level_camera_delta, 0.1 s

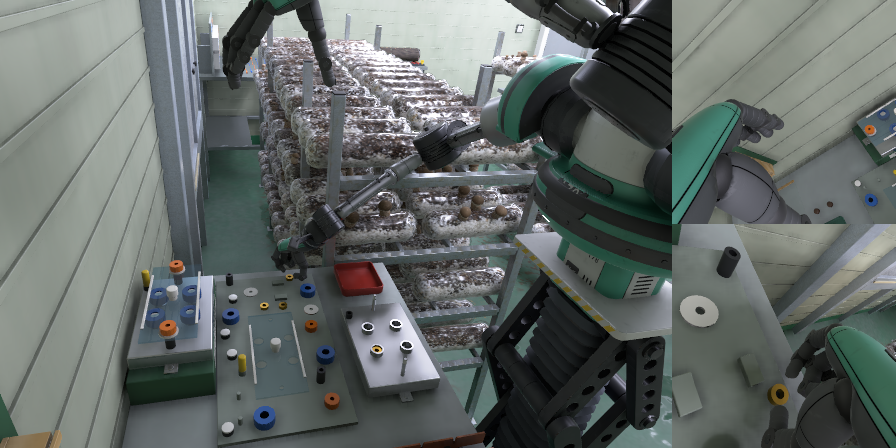R -78 701 969, 0 100 -1, -80 1 60, 17, tips 17 25 107, 17 69 108, 6 44 74, -10 41 66, -21 39 60. L -58 115 577, 0 100 0, 98 0 22, 96, tips 15 12 123, 21 -106 124, 4 -106 125, -13 -107 122, -28 -104 102. Base. Camera 720, 3 48 87, 100 -6 0

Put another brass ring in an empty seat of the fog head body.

R500502501501499501500t500500500i500500500m500500500r500500499l501500499 L500500500 B500500500
